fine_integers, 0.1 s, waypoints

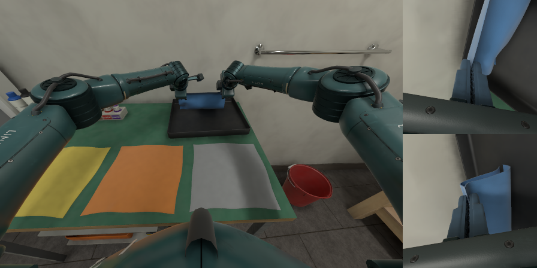R 764 -108 109, 74 5 -67, -67 -6 -74, 2. L 750 93 110, 73 6 -68, -67 -5 -74, 2. Base. Head 0 41. Camera 113 0 400, 75 0 -66, 0 -100 0
76419,-10810,10946,-17837,16487,-7457,246,74962,9342,11018,-17807,16593,-7231,231,0,0,0,-4,7222

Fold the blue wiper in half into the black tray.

73227,-11342,7392,-18501,17125,-6848,71,71728,9396,7445,-18510,17149,-6584,187,-15,37,-2,144,7305
